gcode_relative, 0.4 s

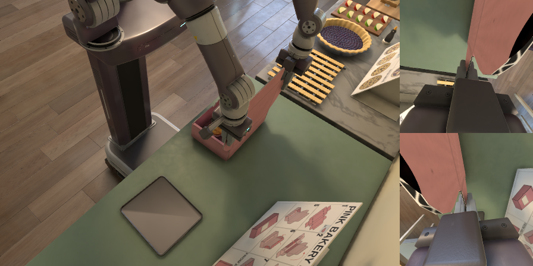R 515 -138 170, -2 13 -99, 100 0 -2, 7. L 514 164 170, -1 -14 -99, -100 0 1, 7. Base. Camera 734 -599 876, -34 48 -81, 76 64 7

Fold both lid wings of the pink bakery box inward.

T1 G91 G1 X-9.1 Y2.2 Z-0.1 A-0.2 B0.0 C-13.7 S6.3
T2 G91 G1 X-9.1 Y-2.1 Z-0.1 A0.2 B0.2 C14.0 S6.9
